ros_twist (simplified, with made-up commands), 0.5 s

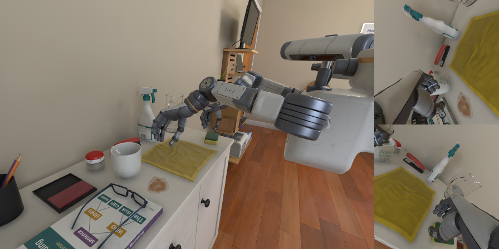R 417 134 118, 3 0 -100, 100 0 3, 31, tips 15 23 125, 21 69 126, 4 69 125, -12 70 122, -27 72 109. L 465 404 140, 8 49 -87, -99 15 0, 32, tips 15 -23 124, 21 -71 125, 4 -71 125, -13 -70 121, -28 -73 109. Camera 145 854 396, 45 -83 -34, -87 -49 5

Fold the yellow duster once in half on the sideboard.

right_twist: {linear: {x: -0.005, y: 0.023, z: -0.095}, angular: {x: 0.00, y: -0.03, z: 0.00}}
right_gripper: {position: 0.028}
right_thumb: {thumb_x: 0.000, thumb_y: 0.001, thumb_z: 0.000}
right_index: {index_x: 0.000, index_y: -0.001, index_z: 0.000}
right_middle: {middle_x: 0.000, middle_y: 0.000, middle_z: 0.000}
right_ring: {ring_x: 0.000, ring_y: 0.000, ring_z: 0.000}
right_little: {little_x: 0.000, little_y: 0.000, little_z: 0.000}
left_twist: {linear: {x: -0.088, y: -0.059, z: -0.092}, angular: {x: -0.67, y: 0.06, z: -0.16}}
left_gripper: {position: 0.028}
left_thumb: {thumb_x: -0.001, thumb_y: 0.006, thumb_z: 0.002}
left_index: {index_x: 0.000, index_y: -0.004, index_z: 0.001}
left_middle: {middle_x: 0.000, middle_y: 0.000, middle_z: 0.001}
left_ring: {ring_x: 0.000, ring_y: 0.000, ring_z: 0.000}
left_little: {little_x: 0.000, little_y: 0.000, little_z: 0.000}
